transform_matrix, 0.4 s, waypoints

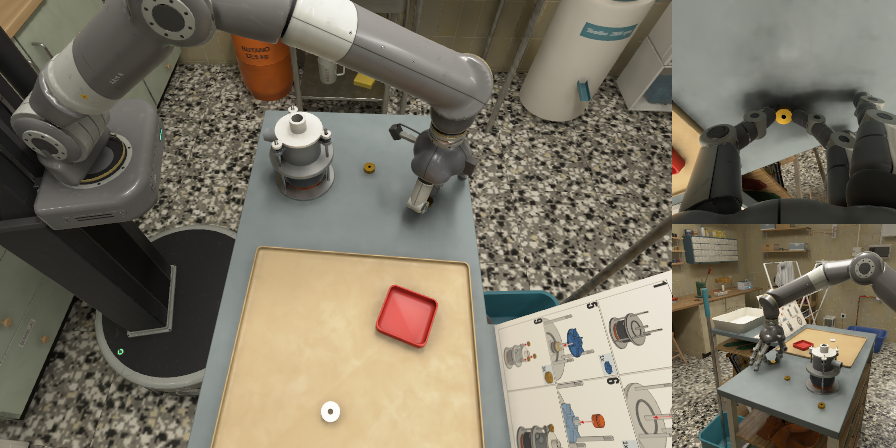R 717 -146 888, 0 0 -100, 70 71 0, 20, tips 0 -23 176, 30 98 176, 0 20 177, -30 98 176. Camera 476 -603 1563, 6 53 -85, 99 -14 -2
matrix: -0.713 0.701 -0.002 0.717 0.701 0.713 0.000 -0.146 0.001 -0.001 -1.000 0.888; gripper: 0.020; thumb: 0.000 -0.023 0.176; index: 0.030 0.098 0.176; middle: 0.000 0.020 0.177; ring: -0.030 0.098 0.176

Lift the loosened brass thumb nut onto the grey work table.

matrix: -0.713 0.701 0.001 0.716 0.701 0.713 0.000 -0.146 -0.001 0.001 -1.000 0.884; gripper: 0.006; thumb: 0.000 -0.015 0.173; middle: 0.000 0.009 0.173; ring: -0.030 0.098 0.175
